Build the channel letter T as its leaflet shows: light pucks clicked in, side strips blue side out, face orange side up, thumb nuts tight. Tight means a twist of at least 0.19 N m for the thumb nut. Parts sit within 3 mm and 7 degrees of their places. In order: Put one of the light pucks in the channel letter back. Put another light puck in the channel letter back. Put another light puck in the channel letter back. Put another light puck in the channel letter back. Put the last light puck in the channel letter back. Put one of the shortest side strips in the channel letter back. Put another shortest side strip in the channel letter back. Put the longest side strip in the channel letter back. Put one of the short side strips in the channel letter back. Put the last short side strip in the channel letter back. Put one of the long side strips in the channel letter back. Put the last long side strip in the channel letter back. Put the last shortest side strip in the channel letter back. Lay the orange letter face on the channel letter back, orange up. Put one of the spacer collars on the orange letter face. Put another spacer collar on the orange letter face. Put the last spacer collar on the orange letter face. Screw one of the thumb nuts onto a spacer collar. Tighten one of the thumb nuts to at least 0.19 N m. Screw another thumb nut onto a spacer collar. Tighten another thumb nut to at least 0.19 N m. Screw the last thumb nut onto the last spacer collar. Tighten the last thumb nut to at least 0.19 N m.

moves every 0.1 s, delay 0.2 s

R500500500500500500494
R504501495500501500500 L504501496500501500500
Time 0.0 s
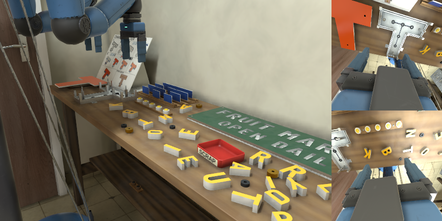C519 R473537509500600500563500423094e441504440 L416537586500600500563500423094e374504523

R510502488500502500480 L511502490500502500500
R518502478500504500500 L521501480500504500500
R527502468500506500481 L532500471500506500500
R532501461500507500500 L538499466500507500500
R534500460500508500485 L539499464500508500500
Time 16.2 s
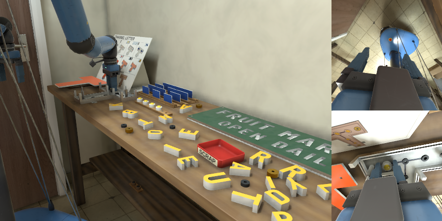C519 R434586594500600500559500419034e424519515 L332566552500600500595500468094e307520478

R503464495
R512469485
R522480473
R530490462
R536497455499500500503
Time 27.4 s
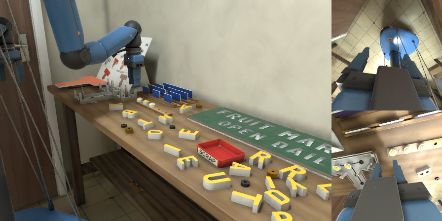C519 R473570546500600500559500419034e427529484 L332566552500600500595500468094e307520478

R532503461
R527508467
R520514477
R511517488
R504516495
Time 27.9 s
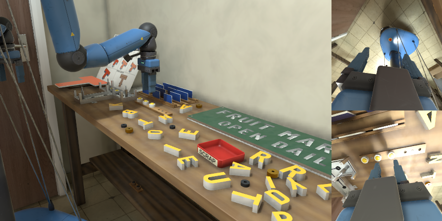C519 R487575529499600500559501419038e426529479 L332566552500600500595500468094e307520478

R501510499
hold
hold
hold
R500505500
R500511500
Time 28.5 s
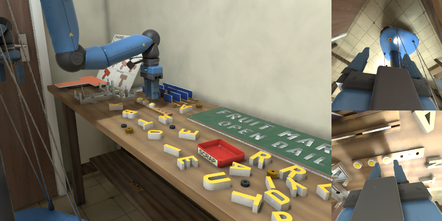C519 R487578529500600500559500419038e426530478 L332566552500600500595500468094e307520478

R500516501
R500517501
R500514500
R500509500
R500505500
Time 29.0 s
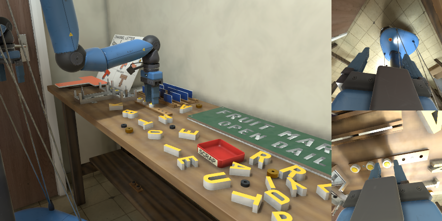C519 R487586529500600500559500419038e426530478 L332566552500600500595500468094e307520478

R500501500
hold
R500499500500500500462
R500500500
hold
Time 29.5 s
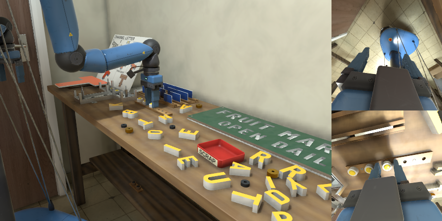C519 R487587529500600500559500419038e426530478 L332566552500600500595500468094e307520478

hold
hold
hold
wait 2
R500494500
R500486500
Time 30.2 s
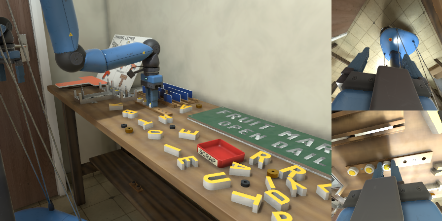C519 R487587529500600500559500419024e426530478 L332566552500600500595500468094e307520478

R499473500
R497464502
R489466509
R479475516
R469486524
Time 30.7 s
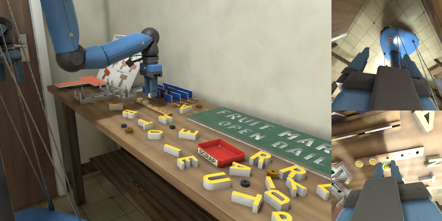C519 R485573530500600500559500419024e426530479 L332566552500600500595500468094e307520478

R462495530
R459499532
R458500533
R458500533
R459500533
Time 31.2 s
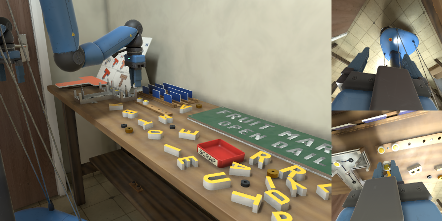C519 R465569546500600500559499419024e424530480 L332566552500600500595500468094e307520478

R459499533
R458499533
R458500533
R459501533
R464505529
